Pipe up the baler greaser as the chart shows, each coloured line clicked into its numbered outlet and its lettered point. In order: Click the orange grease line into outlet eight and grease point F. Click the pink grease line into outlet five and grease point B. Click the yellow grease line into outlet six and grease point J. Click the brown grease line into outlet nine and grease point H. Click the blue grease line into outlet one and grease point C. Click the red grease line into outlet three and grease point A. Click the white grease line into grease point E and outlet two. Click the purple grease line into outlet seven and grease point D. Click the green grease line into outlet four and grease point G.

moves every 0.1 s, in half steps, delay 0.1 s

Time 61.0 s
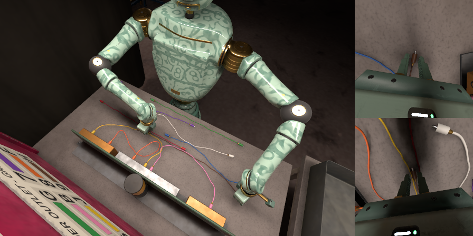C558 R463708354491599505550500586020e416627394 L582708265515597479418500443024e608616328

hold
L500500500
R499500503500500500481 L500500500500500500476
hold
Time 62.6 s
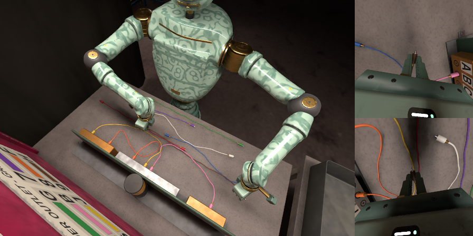C558 R461697353490599503538501593012e413618394 L575690268512597477412500453011e613609331

R464470499500466500500 L398490544502524499500e464486475
R458476497500466500500 L395496543501524502500e458488474
R454480498500466500500 L396498545501524502500
R454486498500466500500 L394498546501524502500
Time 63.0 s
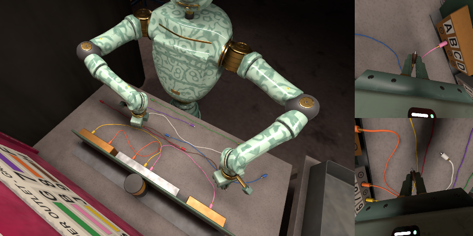C558 R453690353490599501513501599012e408612398 L553687277508597475405501469011e606606327

R451492497501466502500 L394500546501524502500
R451496497501468502500 L396502545501524502500
R451498497500468500500 L398500544500524500500
R451498497498466501500 L396498545500524500500
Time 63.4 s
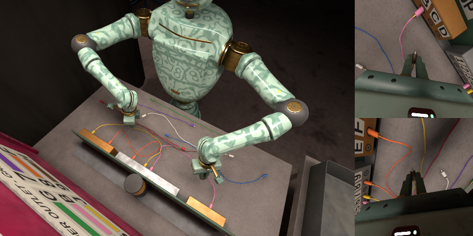C558 R443688353490599499488500599012e404608403 L531687287504597475401500487011e593606321

R450498498498466501500 L394498546501526502500
R451498497500466500500 L396500545501524502500
R451498497500468500500 L396500545501524502500
R451500497501466502500 L396500545500524500500
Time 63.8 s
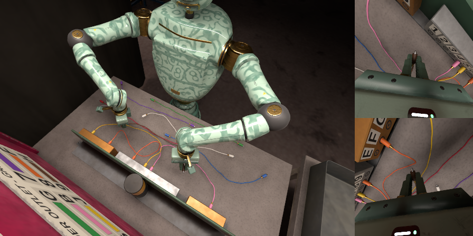C558 R433688352491600496464501593012e399606408 L509687296499597475400500505011e576606317

R451500497501466502500 L396498545500524500500
R451498497498466501500 L396498545500524500500
R451498497498466501500 L396498545501524502500
R451500497500468500500 L396498545501526502500
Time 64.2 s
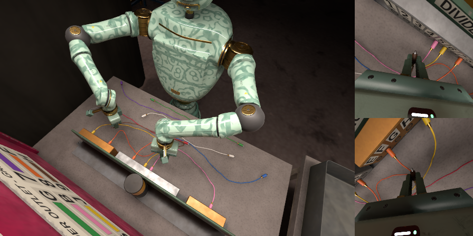C558 R423688351492599494442500581012e396605413 L487687306496597476402501522011e557607317

R451502497500468500500 L398500544501526502500
R453506496500466500500 L397502542501524502500
R454512493501466502500 L397506542500524500500
R455520492499468503500 L401514537498522501500
